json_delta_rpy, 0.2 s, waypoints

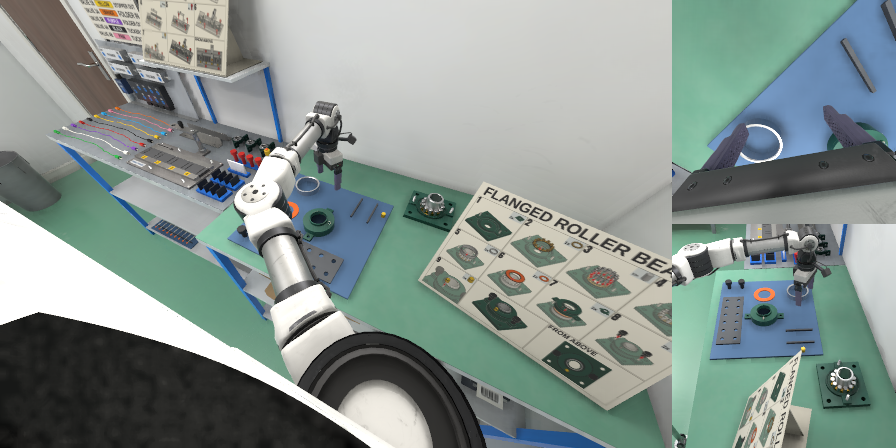R 811 340 925, 0 -1 -100, -51 -86 0, 105. Base. Head 26 50. Camera 239 34 1437, 58 28 -77, 44 -90 0

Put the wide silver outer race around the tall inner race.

{"arm": {"position": {"x": -11.4, "y": 54.1, "z": -4.9}, "rotation": {"roll": 0.5, "pitch": 0.2, "yaw": 0.2}}, "base": {"forward": 0.4, "left": 0.0, "turn_left": 0.0}, "head": {"pan": -0.1, "tilt": -0.1}}
